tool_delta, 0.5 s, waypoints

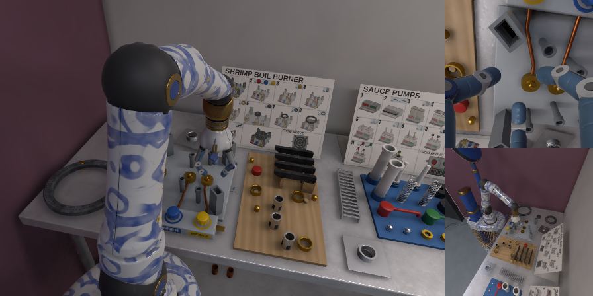R 10 562 606, 0 100 -1, -84 1 55, 45, tips 0 -31 146, 27 15 147, -26 15 146. Base. Camera 701, 4 62 78, 100 -6 0

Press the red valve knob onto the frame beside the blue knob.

R340449518500500556501t500500500i500500500m500500500 B500500500
